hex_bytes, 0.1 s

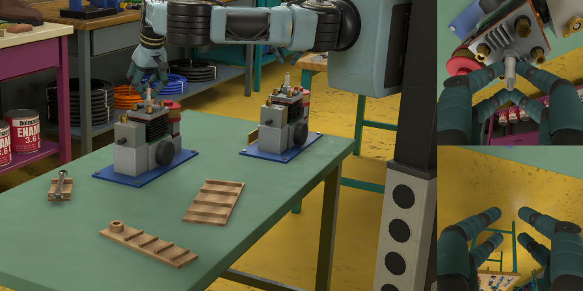R 233 428 2149, 7 96 29, -97 0 23, 19, tips 19 -18 131, 19 17 131, -19 17 131, -19 -17 131. L -174 448 1751, -14 96 25, -87 0 -49, 8, tips 19 12 130, 19 -12 130, -19 -6 127, -19 6 127. Base. Camera 648, 1 32 95, 100 -3 0

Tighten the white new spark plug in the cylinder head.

800800800800800800D5C8008008008008008008008008008008008007FD7D57FD8DC80DAA6FFF800800800800800800800800800800800800800800800
